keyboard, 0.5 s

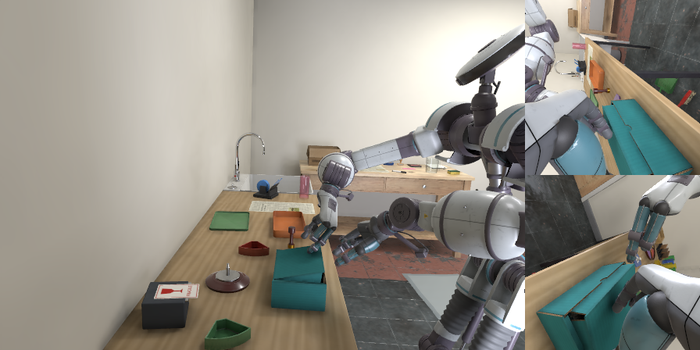R 166 461 1184, -58 81 7, 11 17 -98, 44, tips 21 14 153, 22 102 155, 8 55 93. L 237 441 1026, -77 64 4, -11 -7 -99, 40, tips 21 -17 153, 21 -100 155, 9 -55 92. Base. Camera 598, 1 20 98, 100 -3 0

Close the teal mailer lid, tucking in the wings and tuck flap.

R> d4 f10 s1 e1 j1 index -1 -1 -1 L> a43 r34 s75 k16 e7 j1 x14 thumb 0 -6 1 index 0 5 0 middle 0 1 1
